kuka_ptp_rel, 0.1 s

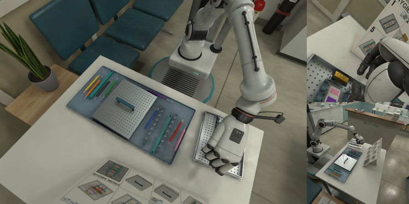R joints -31 24 80 -49 48 35, 740 312 53, 16 -7 -98, 99 5 16, 9, tips 24 45 154, 25 88 156, 9 62 105, -14 57 92, -30 56 84. Torso joints 256. Base. Camera 944 122 682, -43 -18 -88, -45 89 4

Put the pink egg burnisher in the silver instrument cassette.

PTP_REL {A1 2.84, A2 -0.44, A3 -0.61, A4 4.46, A5 2.56, A6 -5.88}
GRIP(8.7)
